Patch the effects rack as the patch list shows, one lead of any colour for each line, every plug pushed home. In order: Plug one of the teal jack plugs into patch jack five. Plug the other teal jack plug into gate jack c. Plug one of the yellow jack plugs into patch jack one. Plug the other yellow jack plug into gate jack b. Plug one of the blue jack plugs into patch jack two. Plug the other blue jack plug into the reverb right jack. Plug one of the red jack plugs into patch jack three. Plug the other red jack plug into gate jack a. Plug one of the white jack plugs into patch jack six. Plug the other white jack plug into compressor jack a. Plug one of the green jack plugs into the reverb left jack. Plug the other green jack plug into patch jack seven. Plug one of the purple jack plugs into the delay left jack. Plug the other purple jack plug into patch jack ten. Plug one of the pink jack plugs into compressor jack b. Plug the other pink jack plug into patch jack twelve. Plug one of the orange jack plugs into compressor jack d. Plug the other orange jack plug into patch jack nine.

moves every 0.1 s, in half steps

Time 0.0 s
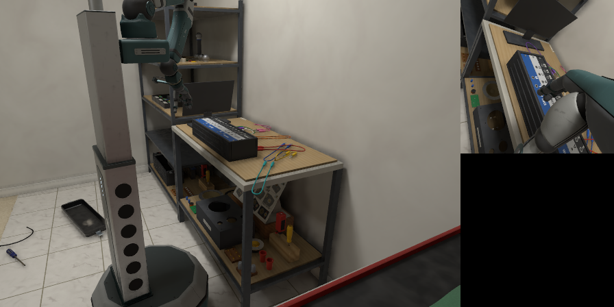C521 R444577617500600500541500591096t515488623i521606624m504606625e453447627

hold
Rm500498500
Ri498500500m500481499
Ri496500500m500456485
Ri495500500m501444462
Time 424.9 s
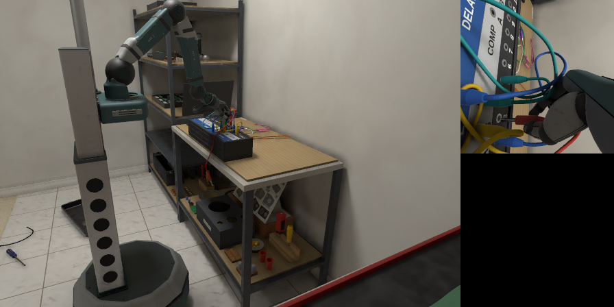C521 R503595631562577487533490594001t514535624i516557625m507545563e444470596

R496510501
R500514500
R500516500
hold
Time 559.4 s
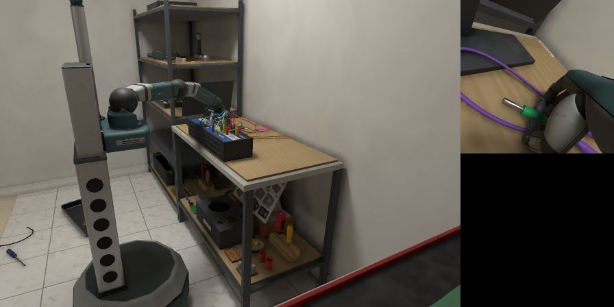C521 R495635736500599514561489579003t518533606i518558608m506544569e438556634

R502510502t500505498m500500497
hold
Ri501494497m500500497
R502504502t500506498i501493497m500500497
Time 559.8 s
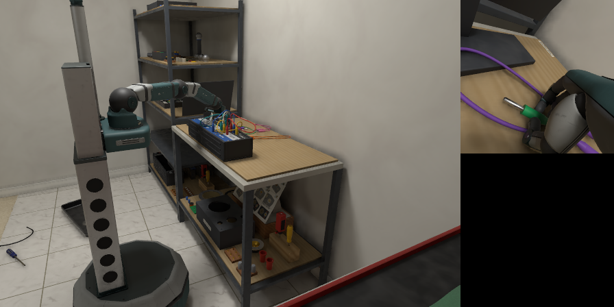C521 R495635737499599514561489579002t518533606i518558608m506544566e438556634

R502496502t501507497i502492496
R502488500m500501498
R502480500
R500472498
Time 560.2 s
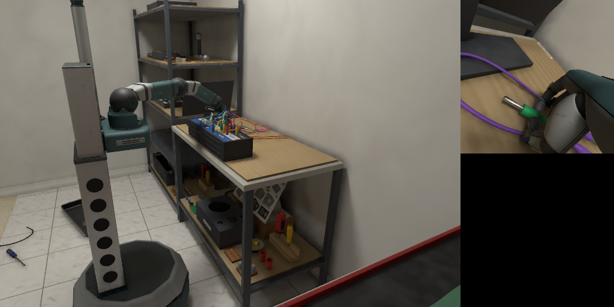C521 R496633737499599514561490579002t518534606i519558608m506544563e438554634

R500466500
R500472500
R500484500
hold
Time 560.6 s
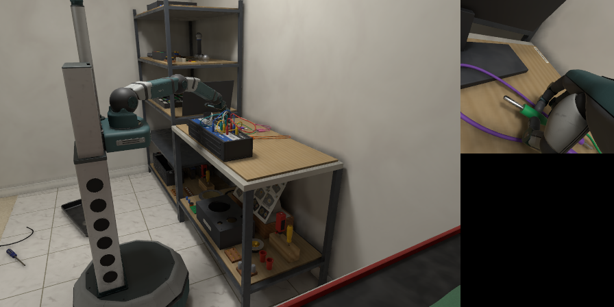C521 R496628737500599514561489579002t518534606i519558608m506545563e437550634

hold
R500498500
R500492500e500494500
R500478500e500480500
R500464500e500466500
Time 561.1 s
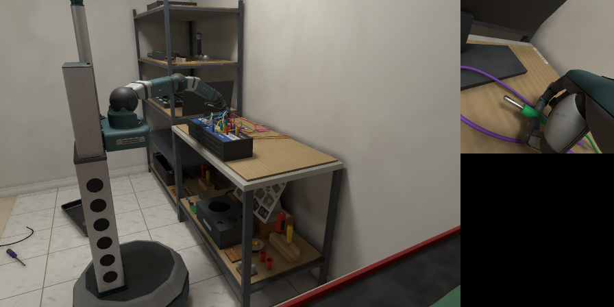C521 R496626737499599514561490579002t518534606i519558608m506545563e437548634

R500450498e500452500
R500450498e500452500
R500454500e500458500
R500462500e500464500
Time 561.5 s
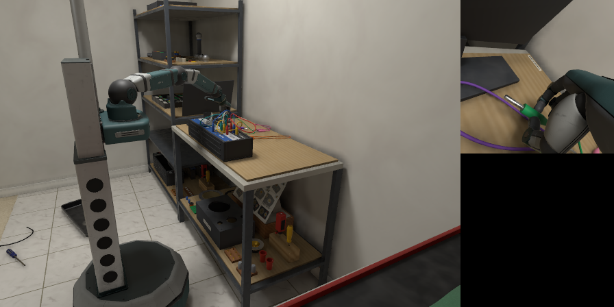C521 R496616737499599514561489579002t518534606i519558608m506545563e437539634

R500468500e500468500
R500468498e502468502
R500466500e500466500
R500462500e502464502
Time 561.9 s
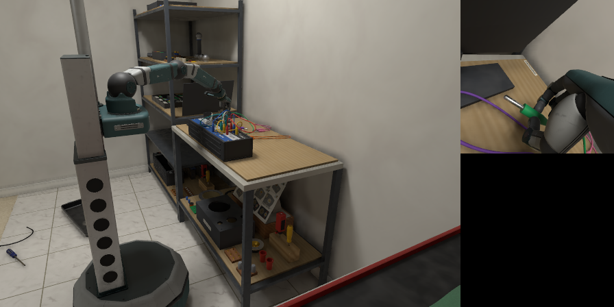C521 R496609737499599514561490579002t518534606i519558608m506545563e437532634

R500458500e500460500
R500460498e502460500
R500466498e500464500
R500468500e500468500
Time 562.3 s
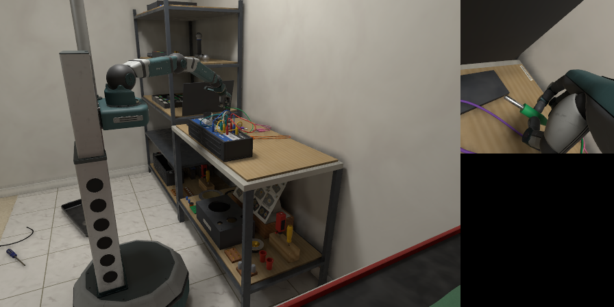C521 R496602737499599514561490579002t518534606i519558608m506545563e437524634

R500472500e502472502
Re500482502
hold
hold
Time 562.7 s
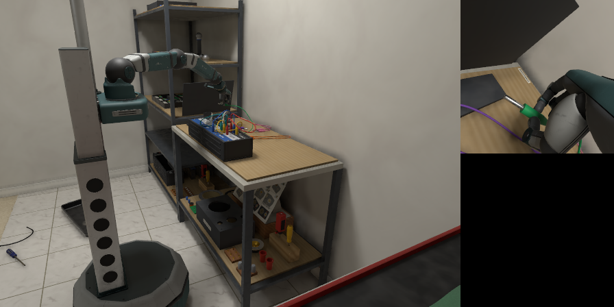C521 R496598737499599514561490579002t518534606i519558608m506545563e437520634

hold
hold
R489492485
R478488469
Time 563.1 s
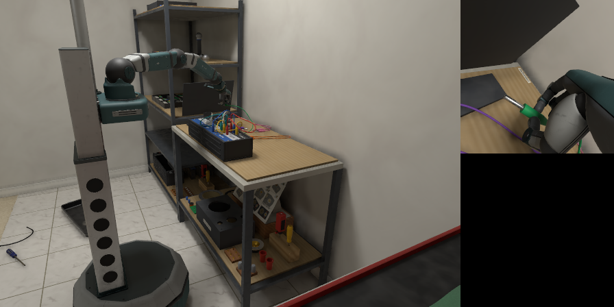C521 R495598736499599514561490579002t518534606i519558608m506545563e437517634

R465482454
R459482444
R453482435498498500500
R448484426496496499500
